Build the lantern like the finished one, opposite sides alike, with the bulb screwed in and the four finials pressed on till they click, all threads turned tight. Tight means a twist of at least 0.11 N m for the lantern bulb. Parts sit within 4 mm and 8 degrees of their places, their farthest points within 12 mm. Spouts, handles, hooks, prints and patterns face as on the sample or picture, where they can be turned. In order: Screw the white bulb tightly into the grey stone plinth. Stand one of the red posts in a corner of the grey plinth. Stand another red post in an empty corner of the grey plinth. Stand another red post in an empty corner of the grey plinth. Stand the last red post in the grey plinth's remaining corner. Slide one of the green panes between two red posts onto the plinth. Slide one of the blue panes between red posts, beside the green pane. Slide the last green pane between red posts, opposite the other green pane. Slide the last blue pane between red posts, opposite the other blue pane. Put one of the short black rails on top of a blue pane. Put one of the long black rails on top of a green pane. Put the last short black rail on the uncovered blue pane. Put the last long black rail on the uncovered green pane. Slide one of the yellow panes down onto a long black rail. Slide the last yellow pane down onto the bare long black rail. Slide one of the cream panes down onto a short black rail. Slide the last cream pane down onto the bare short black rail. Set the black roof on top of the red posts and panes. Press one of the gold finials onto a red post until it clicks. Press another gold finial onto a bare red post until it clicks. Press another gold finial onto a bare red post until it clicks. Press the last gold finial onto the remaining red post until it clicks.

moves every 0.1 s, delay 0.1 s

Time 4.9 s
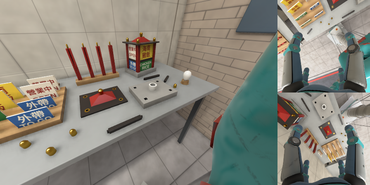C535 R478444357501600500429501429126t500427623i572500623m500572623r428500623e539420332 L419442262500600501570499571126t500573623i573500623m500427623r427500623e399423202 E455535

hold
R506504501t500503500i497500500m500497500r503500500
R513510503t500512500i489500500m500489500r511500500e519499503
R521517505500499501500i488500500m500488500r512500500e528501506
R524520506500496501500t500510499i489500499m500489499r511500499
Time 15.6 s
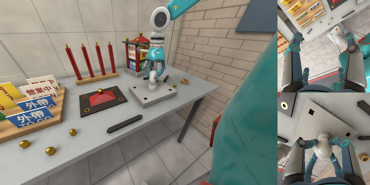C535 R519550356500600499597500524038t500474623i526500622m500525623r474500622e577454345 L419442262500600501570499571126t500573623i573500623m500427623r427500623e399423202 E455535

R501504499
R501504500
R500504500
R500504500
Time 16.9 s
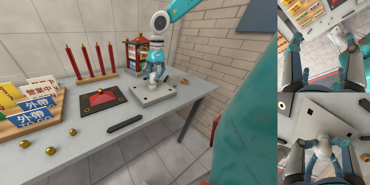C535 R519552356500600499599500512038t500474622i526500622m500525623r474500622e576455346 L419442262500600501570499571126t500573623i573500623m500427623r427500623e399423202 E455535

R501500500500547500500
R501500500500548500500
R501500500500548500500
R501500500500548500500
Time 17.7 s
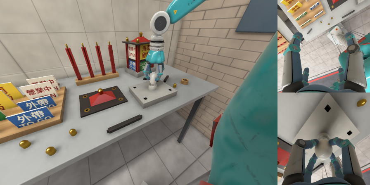C535 R519552356499600500528500404038t500474622i526500622m500525623r474500622e578457346 L419442262500600501570499571126t500573623i573500623m500427623r427500623e399423202 E455535

R501500501500548500500
R501500501500548500500
R501500500500549500500
R501500500500549500500
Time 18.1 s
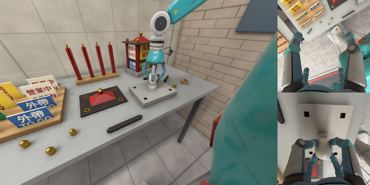C535 R518552356499600500459500409038t500474622i526500622m500525623r474500622e578458346 L419442262500600501570499571126t500573623i573500623m500427623r427500623e399423202 E455535

R501500500500548501500
R501501500500548501500
R501500500500546500500
R501500500500530500500
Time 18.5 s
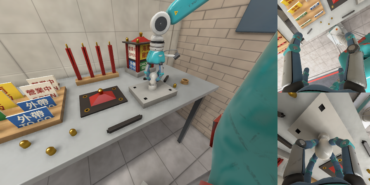C535 R518552356499600501409500458038t500474622i526500622m500525623r474500622e578458346 L419442262500600501570499571126t500573623i573500623m500427623r427500623e399423202 E455535

R501500500500512500500
hold
hold
Rt500511496i484500494m500483493r516500494
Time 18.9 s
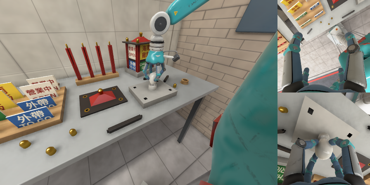C535 R518552356500600501403500476040t500473623i527500622m500526623r473500622e578459346 L419442262500600501570499571126t500573623i573500623m500427623r427500623e399423202 E455535

Rt500504499i494500498m500493498r506500498
Rt500499500i501500500m500501500r499500500
Rt500498500i502500500m500502500r498500500
Rt500497500i503500500m500503500r497500500
R501500500t500497500i503500500m500503500r497500500
hold
Ri501500500
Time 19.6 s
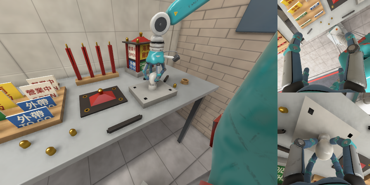C535 R519553356500600501403500476047t500470623i530500622m500530623r470500622e578459345 L419442262500600501570499571126t500573623i573500623m500427623r427500623e399423202 E455535

R500499500500497500500t500499500i501500500m500503500r499500500
R500499500500480500500t500498500i502500501r498500501
R501498499500460500500e498497500
R501498499500450500500
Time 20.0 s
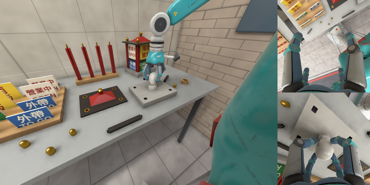C535 R519553356500600501414500448051t500468623i531500623m500532623r469500623e578458345 L419442262500600501570499571126t500573623i573500623m500427623r427500623e399423202 E455535

R500498499500448500500i501500500r499500500
R501499500500447500500
R501499500500447500500
R500499499501447500500
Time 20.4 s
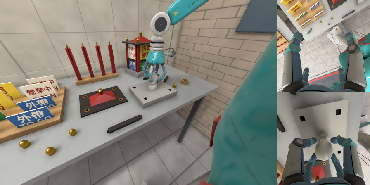C535 R519553356499600500466499406052t500468623i532500623m500533623r468500623e578458345 L419442262500600501570499571126t500573623i573500623m500427623r427500623e399423202 E455535

R500498499501447500500e499497500
R500498499500447500500
R500499500500447500500
R501499500500447500500
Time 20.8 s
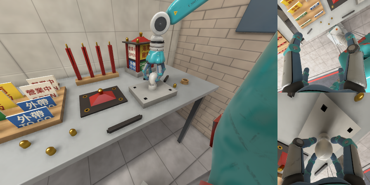C535 R518553356499600499543500410052t500468623i532500623m500533623r468500623e578458346 L419442262500600501570499571126t500573623i573500623m500427623r427500623e399423202 E455535

R501499500501447500500
R501499499501448500500e499497500
R500499499500448500500
R500498500500447500500
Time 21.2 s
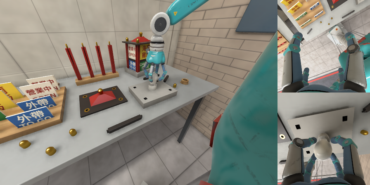C535 R519553356500600499597500475052t500468623i532500623m500533623r468500623e578458346 L419442262500600501570499571126t500573623i573500623m500427623r427500623e399423202 E455535

R501498500500447500500
R501499499500447500500
R500499499501447500500
R500499499501447500500e499498500
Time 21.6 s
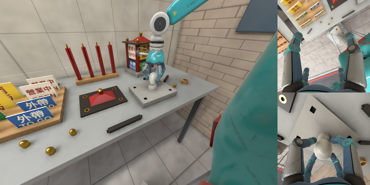C535 R519553356500600499586500551052t500468623i532500623m500533623r468500623e578459346 L419442262500600501570499571126t500573623i573500623m500427623r427500623e399423202 E455535

R500498500500448500500
R500498500500448500500
R501499500500447500500
R501499499500447500500e499497500
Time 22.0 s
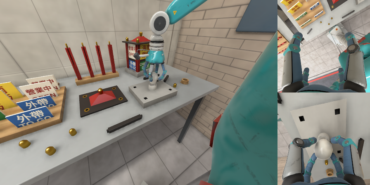C535 R519552356501600500525500597052t500468623i532500623m500533623r468500623e578458346 L419442262500600501570499571126t500573623i573500623m500427623r427500623e399422202 E455535

R500499499501447500500
R500498499501447500500
R501499499500447499500
R501499500500447499500
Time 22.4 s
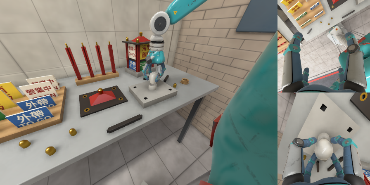C535 R519552356501600501449500586052t500468623i532500623m500533623r468500623e578458346 L419442262500600501570499571126t500573623i573500623m500427623r427500623e399422202 E455535

R500499500500450500500
R500498500500467500500
R500498499500487500500
hold
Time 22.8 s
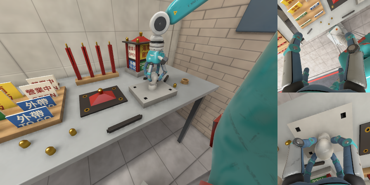C535 R519552356501600501414500552052t500468623i532500623m500533623r468500623e578458346 L419442262500600501570499571126t500573623i573500623m500427623r427500623e399422202 E455535

Rt500503500i497500500m500497500r503500500
R501499500i495500499m500495499r505500499
R501500500t500502500i498500500m500498500r502500500
Rt500504499i494500498m500493498r506500498
Rt500500501i500500501m500500501r500500501
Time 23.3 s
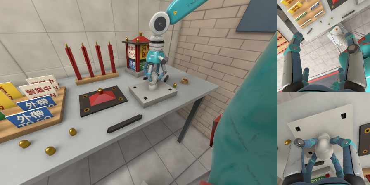C535 R519553356501600501415500552046t500470623i530500623m500529623r471500623e578458346 L419442262500600501570499571126t500573623i573500623m500427623r427500623e399422202 E455535

Rt500502501i501500501m500498501r502500501
Rt500501500i499500500m500498500r501500500
Rt500507497i489500496m500489496r510500496
Rt500512495i481500493m500482492r517500493
Rt500514495i479500492m500479491r519500492
Rt500512495
hold
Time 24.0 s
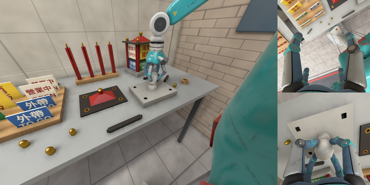C535 R519553356501600500415500552039t500474622i528500622m500526622r475500622e578458346 L419442262500600501570499571126t500573623i573500623m500427623r427500623e399422202 E455535

hold
R500498499500522500500m500481492e499496500
R500498499500543500500
R500498499500551500500
R500498499500552501500
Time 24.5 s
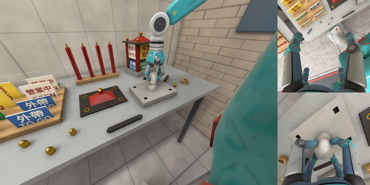C535 R519553356501600500450500587039t500474622i528500622m500526622r475500622e577458346 L419442262500600501570499571126t500573623i573500623m500427623r427500623e399422202 E455535

R500497500500553501500
R500497500500553500500e500497500
R500497500500552500500
R500497500500552500500
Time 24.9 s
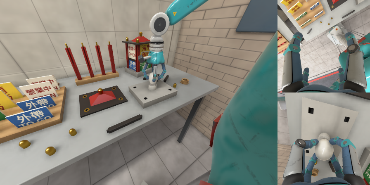C535 R519553356501600499525500597039t500473622i528500622m500526622r475500622e577458346 L419442262500600501570499571126t500573623i573500623m500427623r427500623e399422202 E455535

R500497500500553500500
R500497500500553500500
R500497501501552500500e499498500
R500497501501552500500
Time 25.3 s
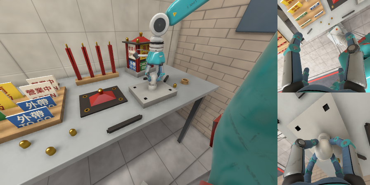C535 R519553356501600499586500551039t500473622i528500622m500526622r475500622e577459346 L419442262500600501570499571126t500573623i573500623m500427623r427500623e399423202 E455535

R500497501500553500500
R501497501500553501500
R501497501500553500500
R501497501500553500500e499498500
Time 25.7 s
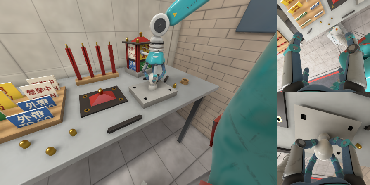C535 R518554356500600499597500476040t500473622i527500622m500526622r474500622e578459346 L419442262500600501570499571126t500573623i573500623m500427623r427500623e399423202 E455535

R501497501500552500500
R501496501500552500500
R502496501500553500500
R502496501500553500500
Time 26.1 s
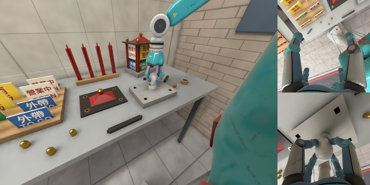C535 R518554356499600499552499415040t500473622i527500622m500526622r474500622e578459346 L419442262500600501570499571126t500573623i573500623m500427623r427500623e398423201 E455535

R502496500500553500500e501497499
R502496500500553500500e500496499
R502496500500552499500e499499500
R502496500500552500500e500500500
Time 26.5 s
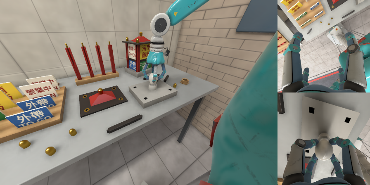C535 R518553356499600500477499403040t500473622i527500622m500526622r474500622e578458346 L419442262500600501570499571126t500573623i573500623m500427623r427500623e399422202 E455535

R502496500500553500500e500499500
R502496500500553500500e502498499
R502496499500552500500e502498499
R502495499500549500500
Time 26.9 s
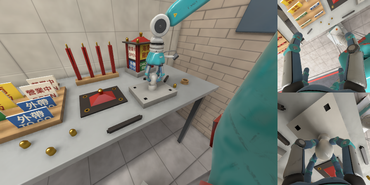C535 R518554356499600500415500447040t500474622i527500623m500526622r474500622e578458346 L419442262500600501570499571126t500573623i573500623m500427623r427500623e399423202 E455535

R501496499500531500500
R501495499500512500500
hold
hold
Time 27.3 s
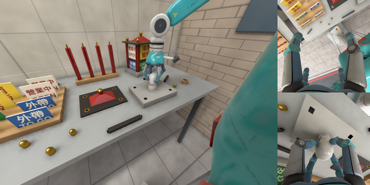C535 R518554356500600500404500472040t500474622i528500623m500526622r475500622e578459346 L419442262500600501570499571126t500573623i573500623m500427623r427500623e399422201 E455535

R501498499
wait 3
Rt500510496i482500492m500484493r515500494
Rt500504499i492500498m500493498r506500498
Rt500499500i501500500m500501500r499500500
Rt500498500i502500500m500502500r498500500
Rt500497500i503500500m500503500r497500500
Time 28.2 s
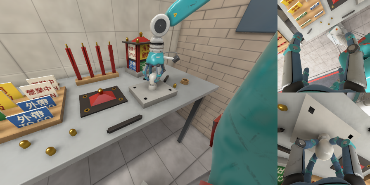C535 R519554356500600501404500472044t500472622i530500623m500529623r472500622e578459346 L419442262500600501570499571126t500573623i573500623m500427623r427500623e399423202 E455535

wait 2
Rt500499500i501500500m500502500r498500500
R500499499500499500500t500498500i501500500r497500500
R500498499500482500500i501500500m500502500
R501496500500462500500
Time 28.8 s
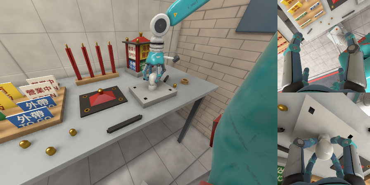C535 R518554356500600500405500469049t500469622i532500623m500531623r469500622e578459346 L419442262500600501570499571126t500573623i573500623m500427623r427500623e399423202 E455535

R501496500501451500500
R501498500501448500500
R501499499500447500500e499498500
R501499500500448500500r499500500
